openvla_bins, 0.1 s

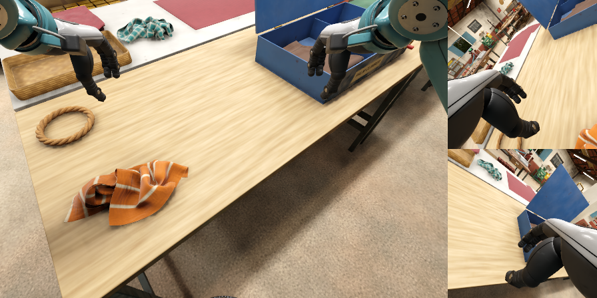R 188 -133 427, 0 54 84, -7 -84 54, 51, tips 15 13 124, 21 79 125, 4 80 125. L -227 -128 422, 0 55 84, -6 84 -55, 50, tips 15 -14 124, 21 -79 125, 4 -79 125. Base. Head 0 52. Camera 516, 0 -61 -79

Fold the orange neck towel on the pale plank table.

128 128 128 128 128 128 136 128 128 128 128 128 128 128 128 128 128 128 128 128 128 128 132 128 128 128 128 128 128 128 128 128 124 138 126 128 128
